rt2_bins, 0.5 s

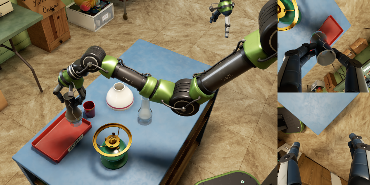R 681 -39 287, 0 0 -100, 100 0 0, 126, tips 0 -75 146, 12 74 147, -12 74 147. L 389 785 281, 4 20 -98, 23 95 21, 36, tips 0 27 145, 12 -26 147, -12 -27 147. Base. Camera -341 735 1062, 65 -21 -73, -29 -96 1

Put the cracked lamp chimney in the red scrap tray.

0 128 128 128 128 128 128 0 128 128 128 128 128 128 128 128 128 149 149 49 128 127 117 213 128 129 128 128 127 128 128 127 128 128 128 128
